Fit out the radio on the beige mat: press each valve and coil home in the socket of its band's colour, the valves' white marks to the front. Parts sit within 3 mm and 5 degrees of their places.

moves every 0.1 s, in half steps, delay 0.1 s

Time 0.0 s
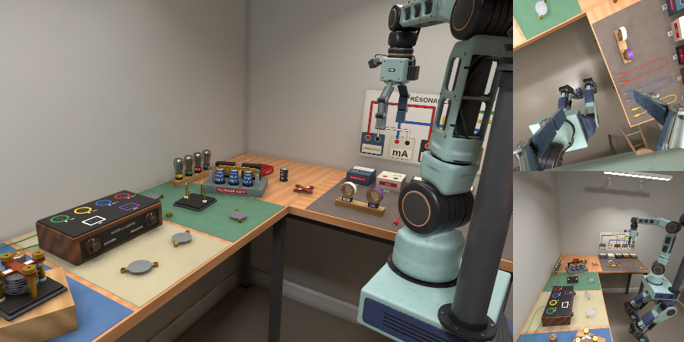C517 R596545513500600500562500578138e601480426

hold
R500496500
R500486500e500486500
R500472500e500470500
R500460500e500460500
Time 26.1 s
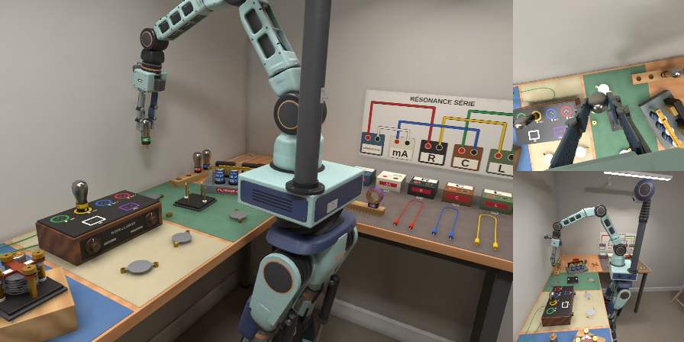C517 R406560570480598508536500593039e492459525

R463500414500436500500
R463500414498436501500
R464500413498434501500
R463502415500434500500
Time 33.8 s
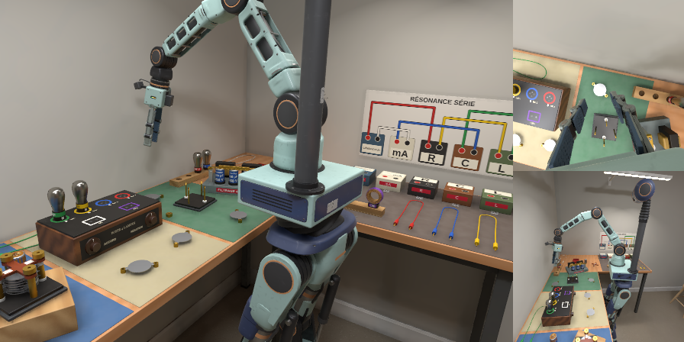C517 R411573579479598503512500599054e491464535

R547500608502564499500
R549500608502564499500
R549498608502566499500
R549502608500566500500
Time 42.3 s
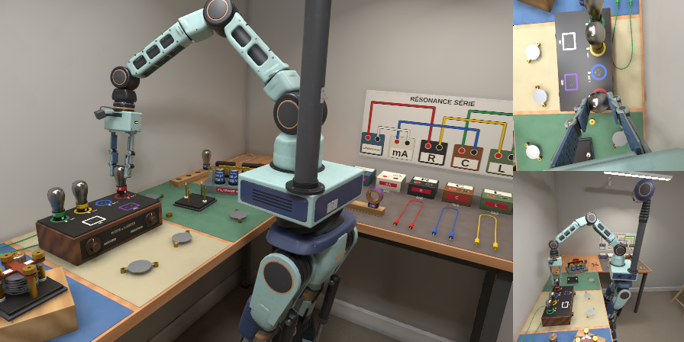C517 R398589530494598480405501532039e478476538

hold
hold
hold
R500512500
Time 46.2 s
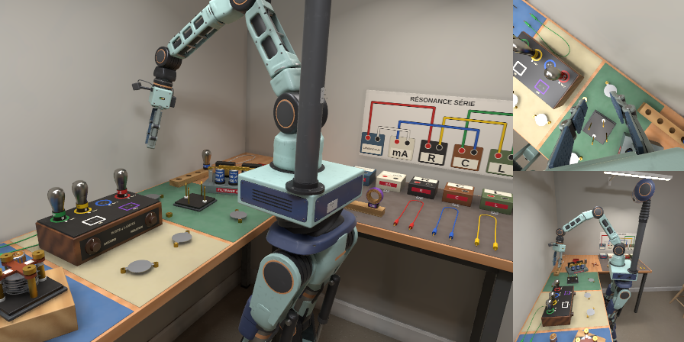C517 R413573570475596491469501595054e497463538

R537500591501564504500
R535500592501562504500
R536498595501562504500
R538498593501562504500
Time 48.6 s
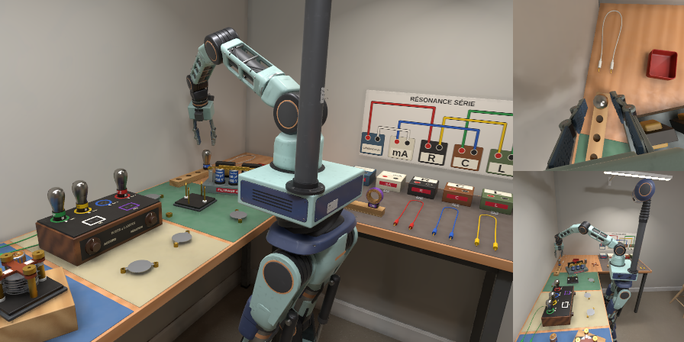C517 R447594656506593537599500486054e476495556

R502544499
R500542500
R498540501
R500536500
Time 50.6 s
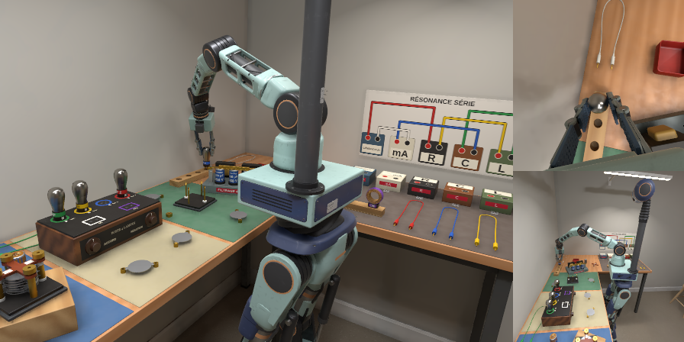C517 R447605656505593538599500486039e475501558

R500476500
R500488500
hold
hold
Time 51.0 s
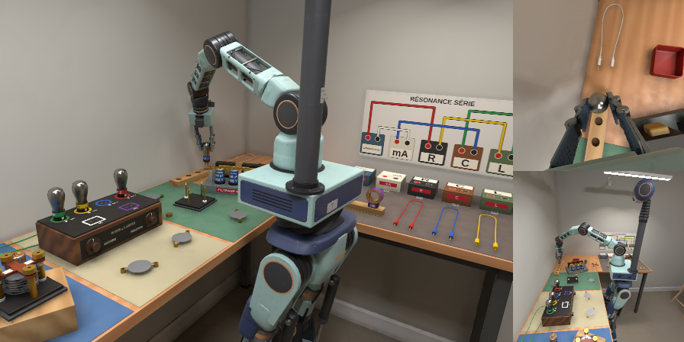C517 R447599656505593537599500486039e475498557

R500500500
R500496500
R500474500
R499444498
R497414492498496501500
R495392485498488501500
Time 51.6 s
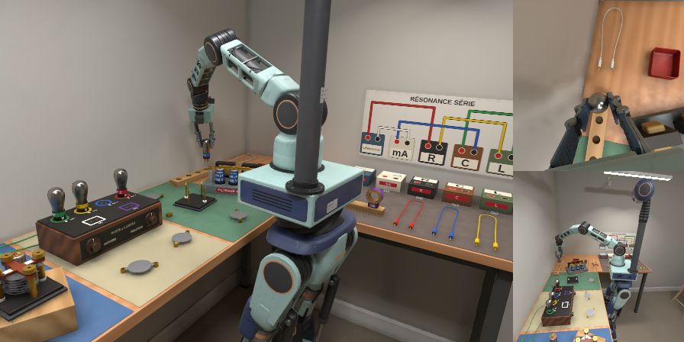C517 R447594656505593538599500486039e476495556

R487384471500478500500
R479392452499468498500
R470412434499454498500
R465432419499442498500
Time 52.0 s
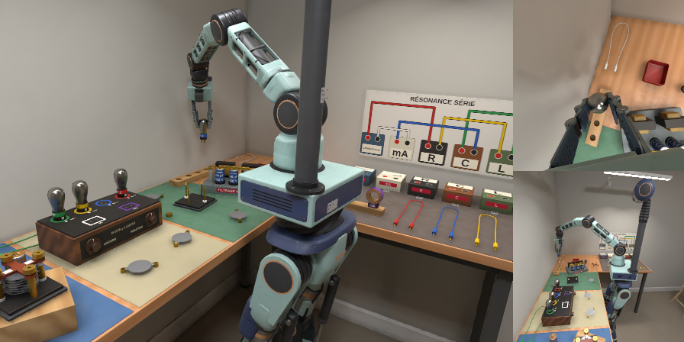C517 R444570650499593538600500502039e482480548

R462460412499436498500
R459480409498434501500
R459494410498436501500
R462498412497436499500
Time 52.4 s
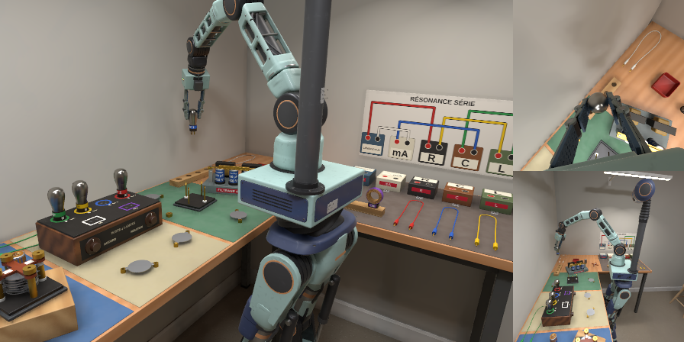C517 R436560631482592534588500547039e493465538

R461502410497436499500
R461502410497436499500
R459500409498434501500
R461500410498434501500
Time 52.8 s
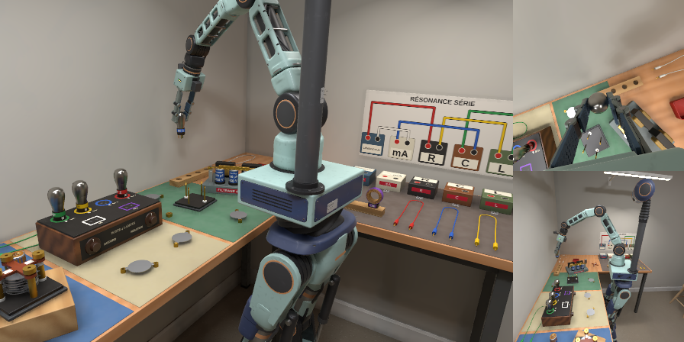C517 R429560613471593523561499579039e501459534

R461502410500434500500
R461502410500436500500
R461500410497436499500
R461500410497434499500
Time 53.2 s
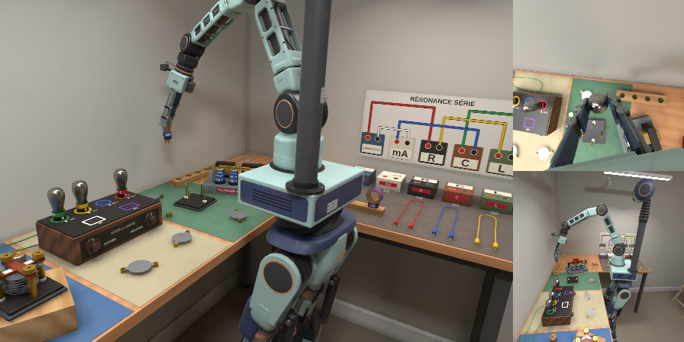C517 R420560591462593505510499599039e505457534

R461502410500434500500
R461502410500434500500
R461500410500436500500
R461500410498436501500
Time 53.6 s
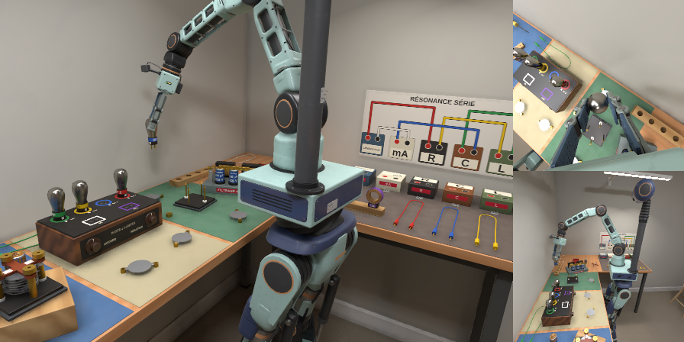C517 R411560571465593486462499592039e503459537

R461500408498434501500
R463500409500434500500
R463500409500436500500
R462502407498436501500
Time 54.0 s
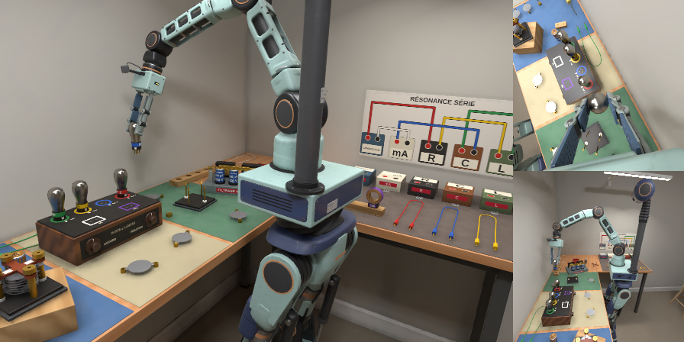C517 R404559554474593473426500568039e496464539

R461506408498436501500
R461512410500436500500
R463528409500436500500
R464548413501440502500
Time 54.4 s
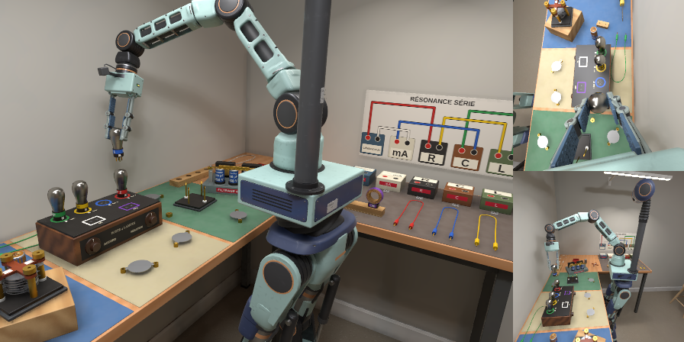C517 R396561531493593463402500519039e484472540

R471572432499452503500
R481588452498464501500
R489578476500482500500
R497554492501494502500
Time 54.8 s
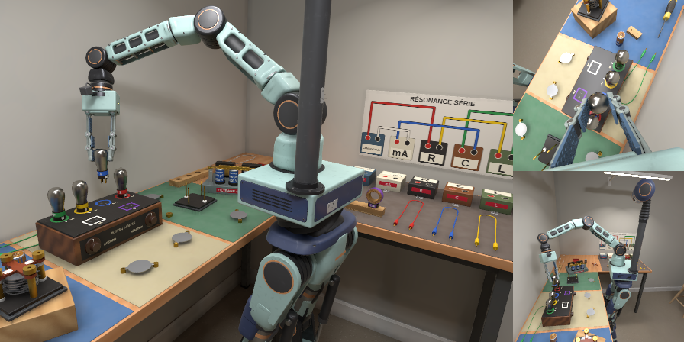C517 R390575516507592463402500481039e469485538

R502526499
hold
R500500500
hold
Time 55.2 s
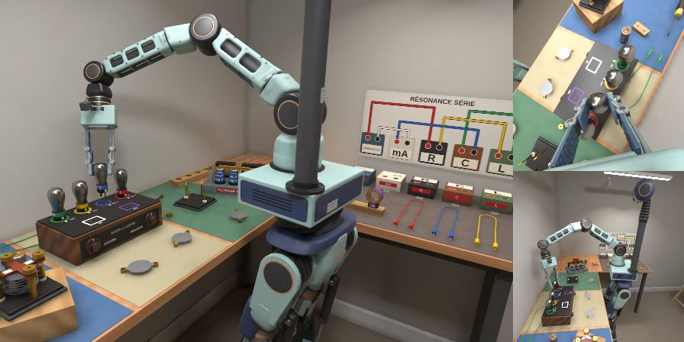C517 R389583515507593463402499478039e467488539

R500502500
R498512501
R498522501499500498500
R498524501
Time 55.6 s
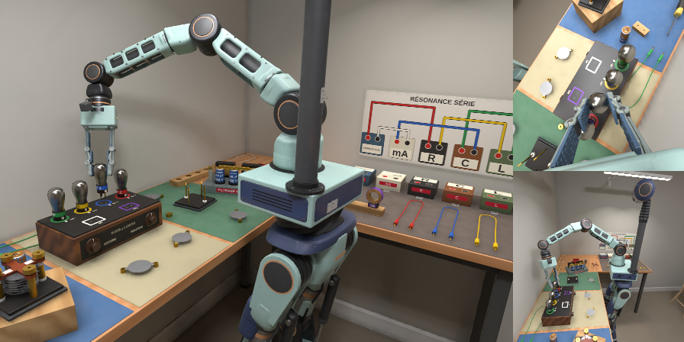C517 R389584515507593463402499478039e467489539

R500520500
R500516500
R500516500
R500516500
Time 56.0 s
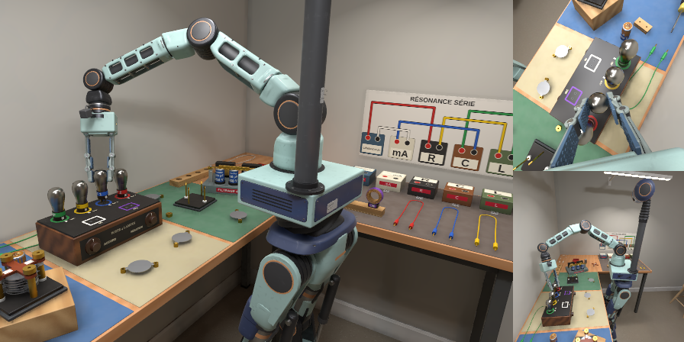C517 R389588515508592463402500478039e465491539

R500514500
R500512500
hold
hold
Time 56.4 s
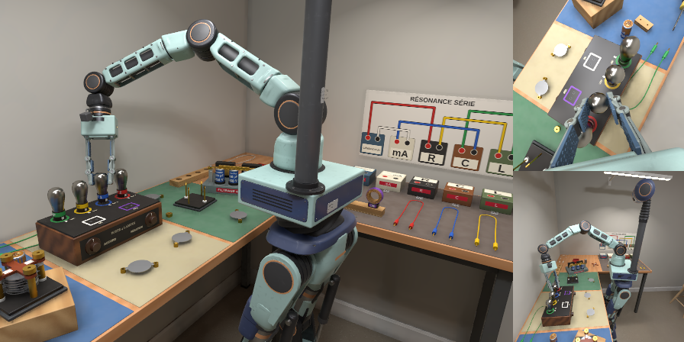C517 R389590515508592463402500478039e465492540

R500512500
R500520500
R500526500
R500530500
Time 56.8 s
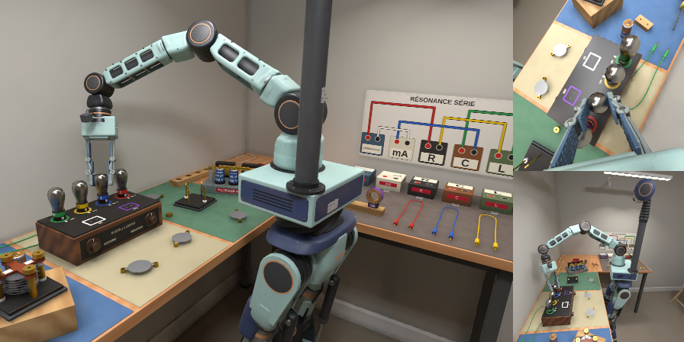C517 R389591515508592462402500479039e465493540

R500534500
R500532500
hold
hold
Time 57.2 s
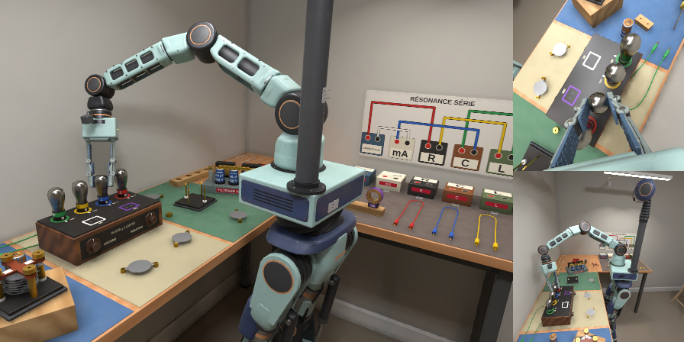C517 R389592515508592462402499479039e464494540

R499524498
R501514497
R501506497
R499500498
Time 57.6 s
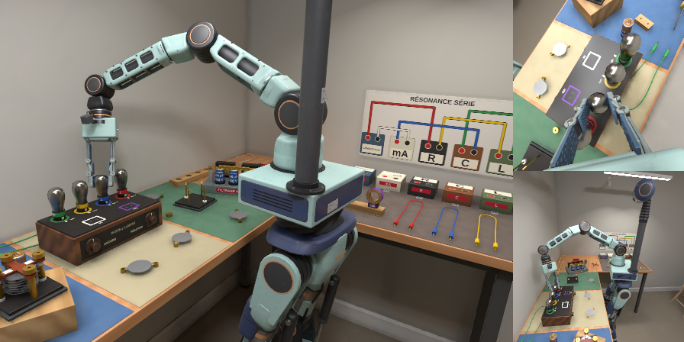C517 R389592515508592462402499479039e464493540

R499498498
hold
hold
R501498497502500499515
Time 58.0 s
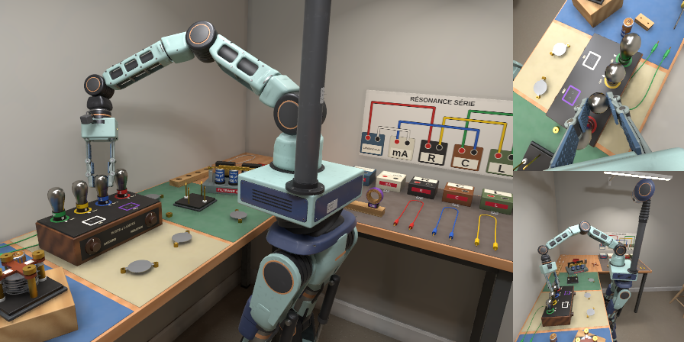C517 R389592515508592462402500479039e465493540

hold
R500498500
hold
R501488502
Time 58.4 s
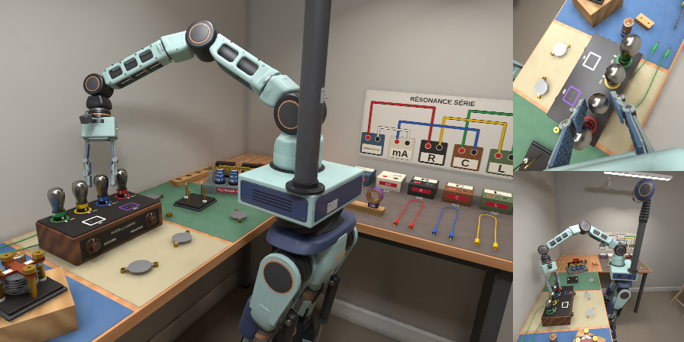C517 R389591515508593463402500479054e465493540

R500462500
R512438510500510500500
R535428532503528501500e559426500
R558436554504546501503e585408501
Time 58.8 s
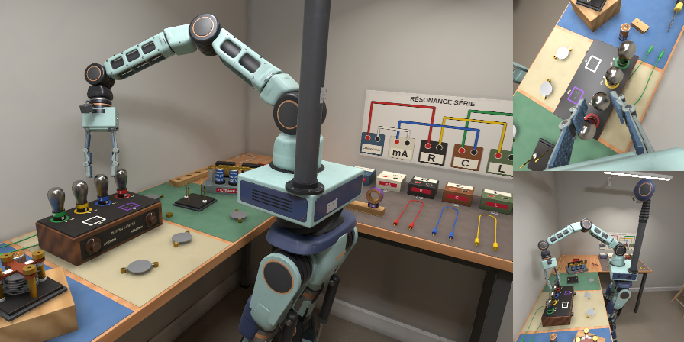C517 R391582516506593463401500484054e467488539

R574456565504558501500e596410500
R578480568504562499504
R580490573506564498500
R581494571505564496500
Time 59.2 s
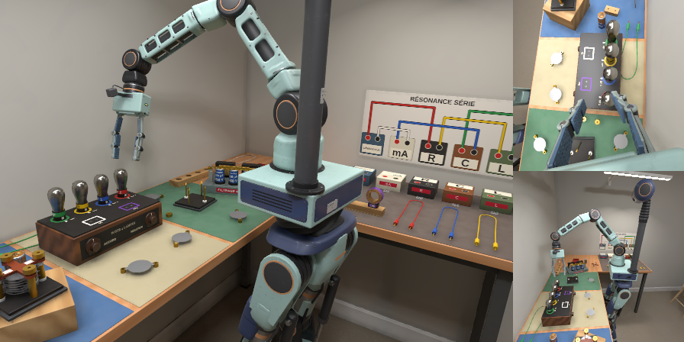C517 R404574529492594467402499522059e487469539

R583498572505566496500
R581500571504564494504
R580498569504562494500
R584500568506564494500
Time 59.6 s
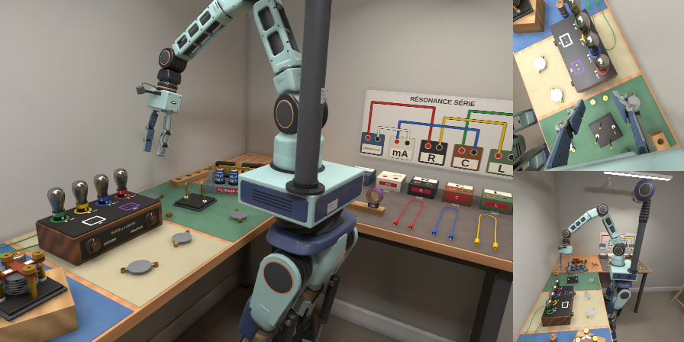C517 R424574546479595479428500570063e503458533

R589500564504564492500
R591500559502562493503
R596500555502564493500
R600500547502564493500
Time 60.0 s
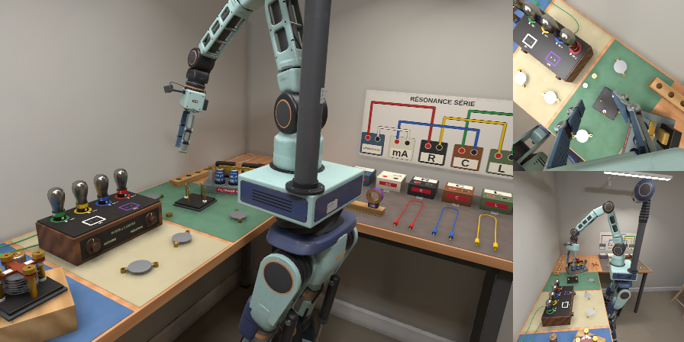C517 R443574561476597492470500595066e513452525

R605500543501562491500
R609500537501562491500
R612500534499562492500
R616500528497562492503
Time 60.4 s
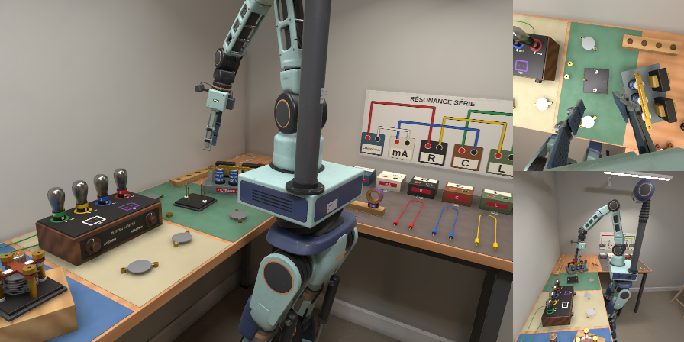C517 R466574570480598503518500598066e521448516

R621500524497564492503
R623500517497562492500
R626500514497562492500
R627500510495560493500
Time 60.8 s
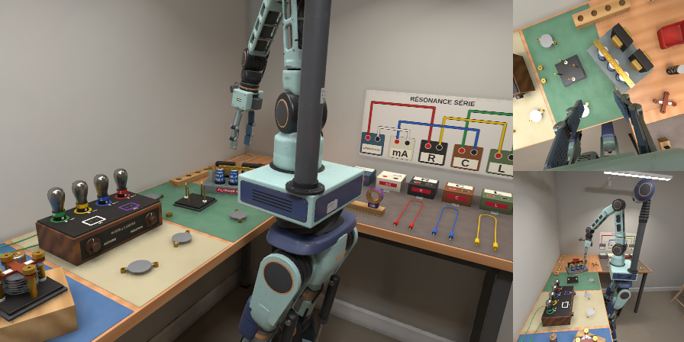C517 R493574575487599509561501579069e527446509

R625500504495558493500
R628500501494558494500
R625502498494554496500
R626502497494554496500
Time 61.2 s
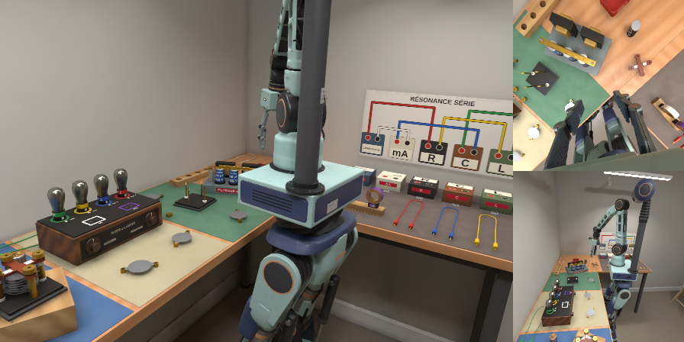C517 R520573576494599509589501545069e531445505

R628500494494554496500
R630500494494556496500
R625502493494554496500
R628506494493554498500
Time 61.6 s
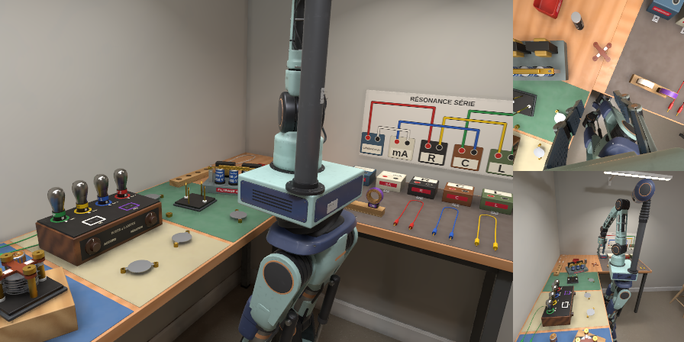C517 R548574575499600507600501505069e533446506

R626512495493552498500
R621526495495552498500
R615542495496550499500
R602560495496542499500
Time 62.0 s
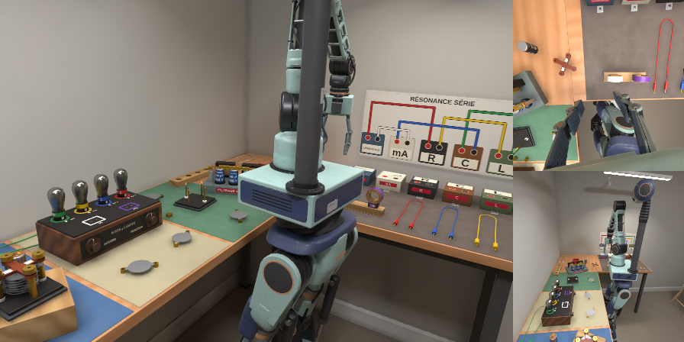C517 R574578574500600502594501465069e537448517

R576578498497530499500
R546580498499520498500
R521564499499510498500
R504542501
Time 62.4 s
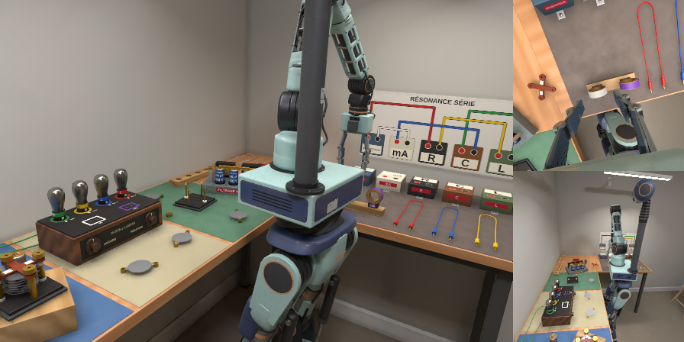C517 R589593574499600500584501446069e545455536

hold
hold
R500500500
hold
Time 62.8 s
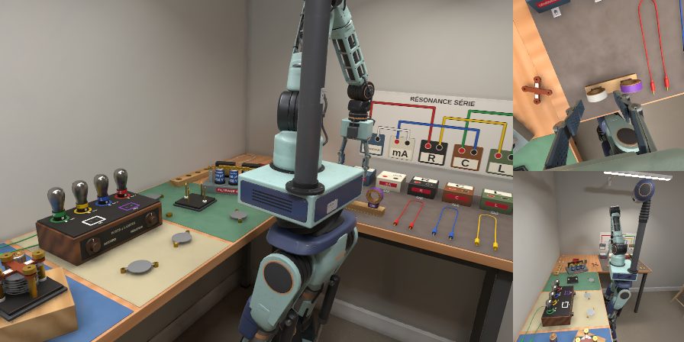C517 R589597574500600500584500446069e547458540

R496510499
R491524499
R489538500
R494546500
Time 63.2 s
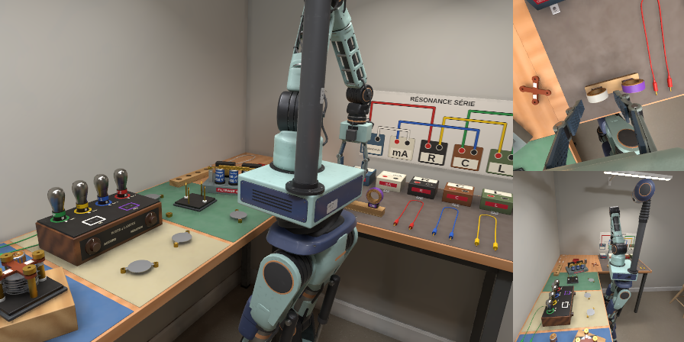C517 R588600574500600500584500446069e548458541

R497548499
R500548500
R500542500
R500534500
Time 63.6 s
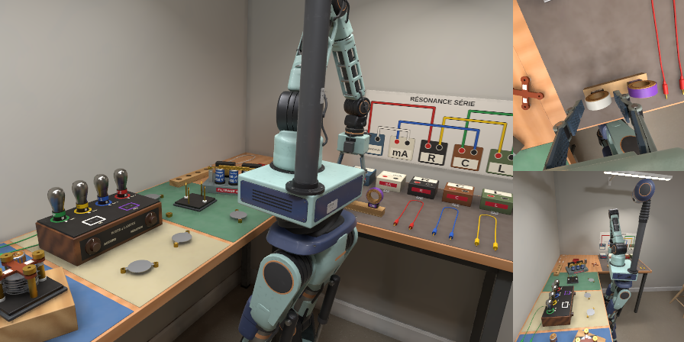C517 R587611573500600500584500446069e553464548

R500522500
R500510500
hold
hold
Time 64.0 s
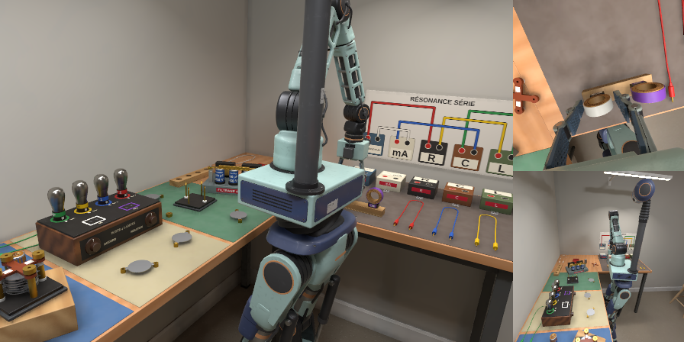C517 R587615574500600500584500446069e556467550

R500500500500500500473
hold
hold
hold
hold
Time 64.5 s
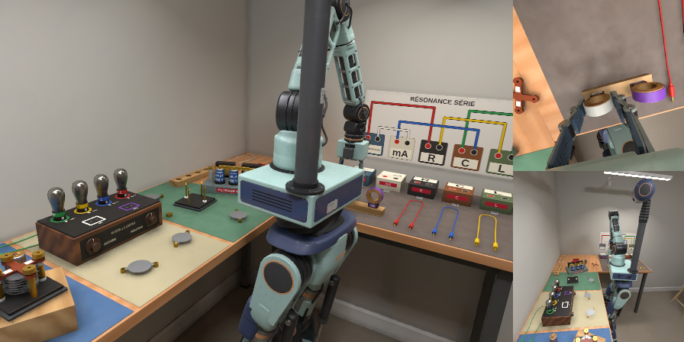C517 R587615574500600500584500446054e556467550

hold
hold
hold
R500496500
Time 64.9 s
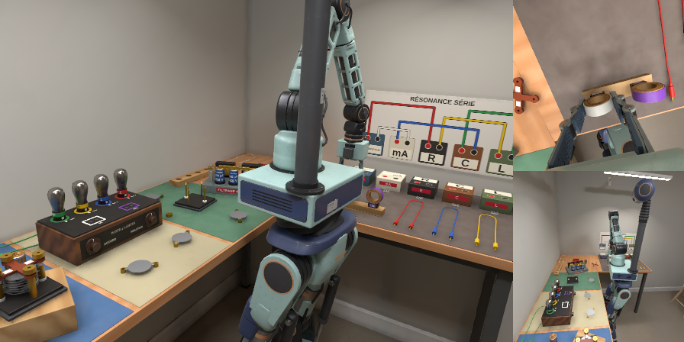C517 R587615574500600500584500446054e556467550

R500488500
R500476500
R500466500
R500466500
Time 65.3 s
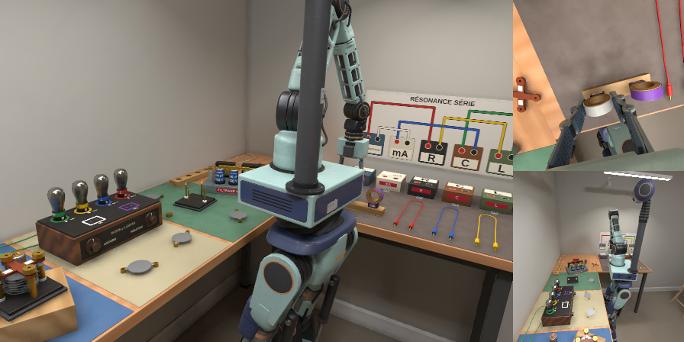C517 R587613573500600500584500446053e554465549

R500472500
R500482500
R500492500
hold
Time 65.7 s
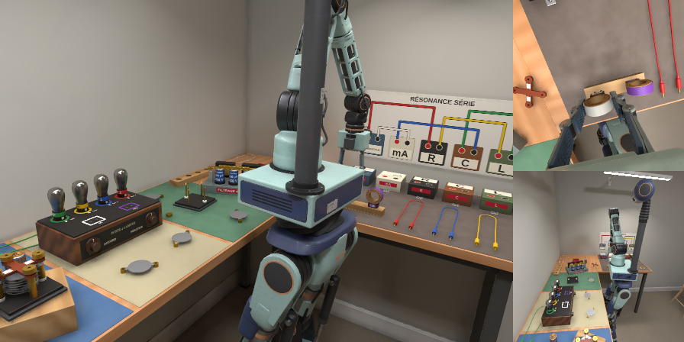C517 R587606573500600500584500446053e551462545

hold
R498474501
R494446502
R478420499500496500500
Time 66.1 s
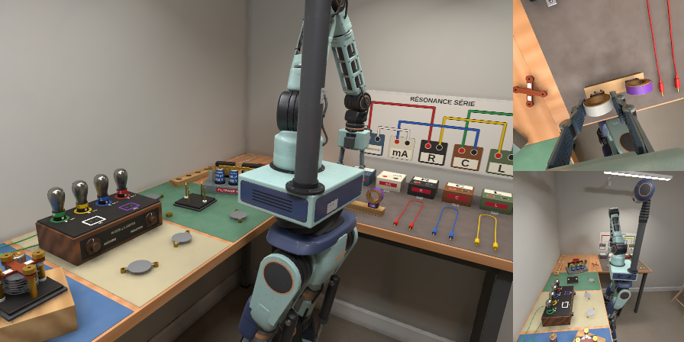C517 R587604574500600500584500446053e550460544

R459406498500492500500
R431412497500490500500
R408428497498486501500
R392450496498482501500
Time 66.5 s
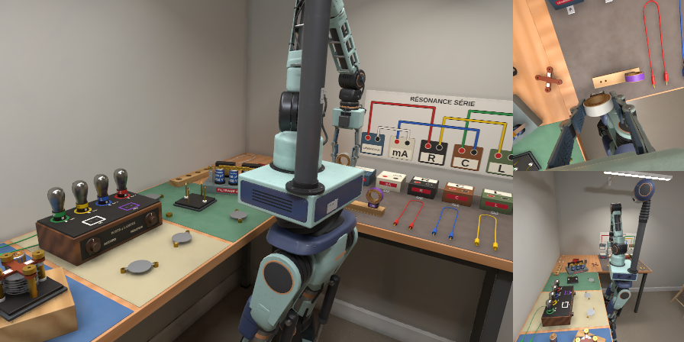C517 R581588573500600501586500449053e539451528

R382466496498480501500
R375480494499480503500
R375490494499480503500
R375498494499480503500
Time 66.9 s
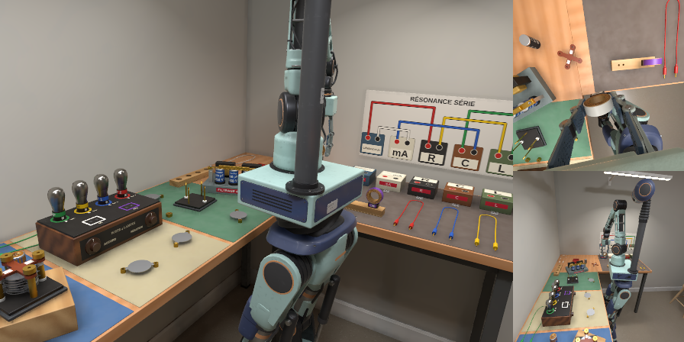C517 R557578572501600500592499461053e533446512

R375500496501480502500
R373500497501480502500
R376502493499480503500
R376502493499480504500
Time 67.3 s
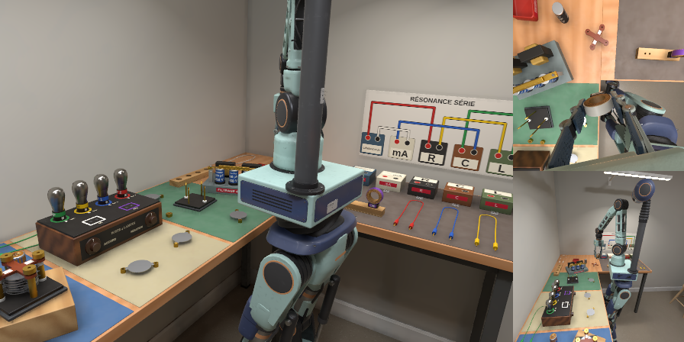C517 R530577571502600501597498475053e531446507

R375502494499480504500
R373500490501478502500
R374500486501478502500
R374500481499478503500
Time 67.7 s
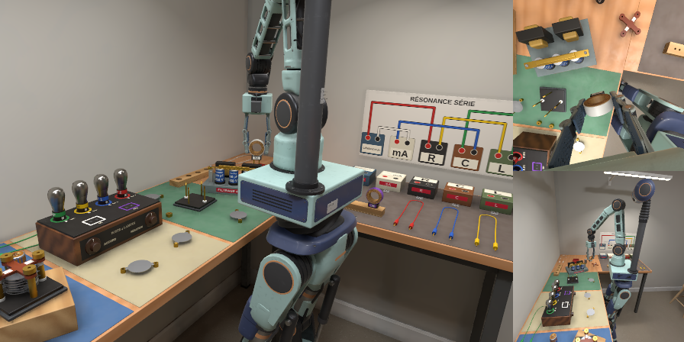C517 R500577568502600500600499492053e525446510

R377502476499478503500
R380502473499476503500
R380500467499474503500
R381500460499474503500
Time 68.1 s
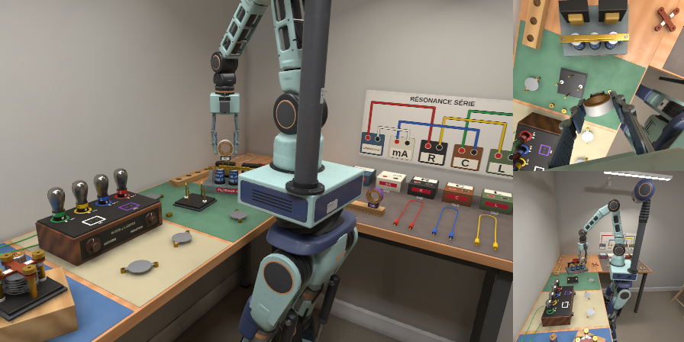C517 R474577563501600500600499510053e517448514

R383502453501474502500e458514519
R389502446501474502500
R395500440499472503500
R395500427499470503500
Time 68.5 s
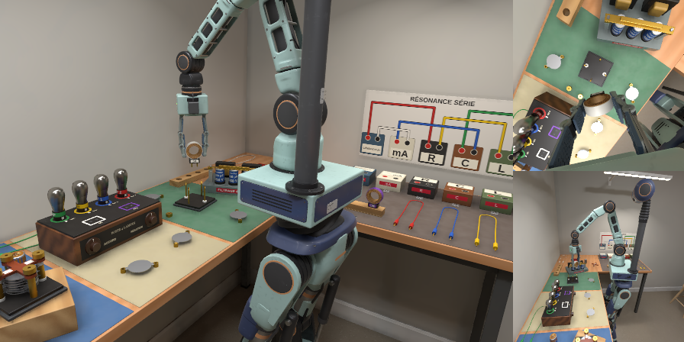C517 R452577554502600501596498526053e507451518

R402500423499472503500
R413500417501472502500
R420500408499470503500
R426500399498468501500
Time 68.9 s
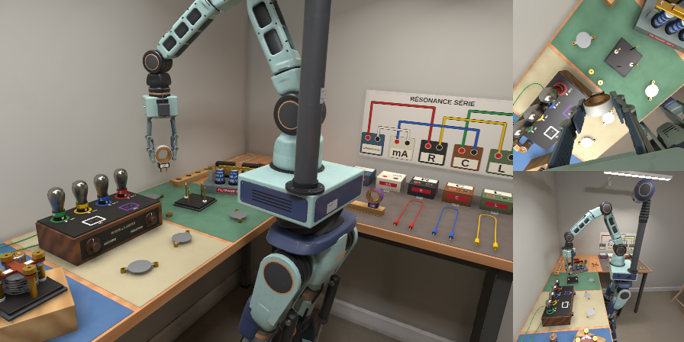C517 R428577535501600501587499549053e496455517

R433502397500470500500
R434504394501470502500
R437506395499470503500
R436510398498470501500
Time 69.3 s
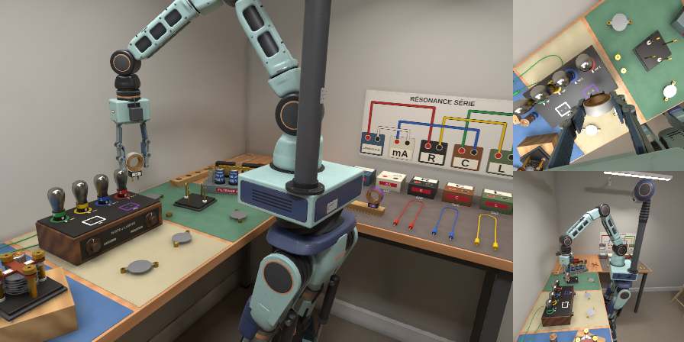C517 R413578512501600501573499568053e486459513

R437518397498472501500
R443532406500474500500
R453544421501478502500
R469548449499486503500
